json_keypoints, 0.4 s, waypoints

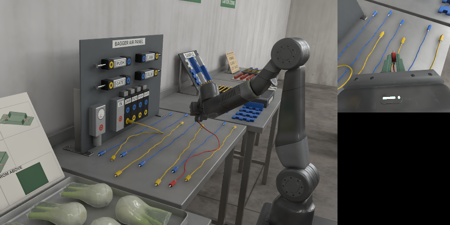R 525 -249 79, 37 -60 -70, -85 -53 1, 12. Base. Camera 52 1123 538, 40 -87 -29, -90 -43 6
{"arm": {"points": [479.6, -176.0, 163.8, 538.1, -240.0, 79.3, 511.0, -257.1, 79.5]}, "base": [0.0, 0.0, 0.000]}

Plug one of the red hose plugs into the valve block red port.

{"arm": {"points": [533.7, -80.4, 184.9, 610.6, -118.3, 100.3, 599.7, -135.1, 100.3]}, "base": [-0.2, 0.0, 0.000]}
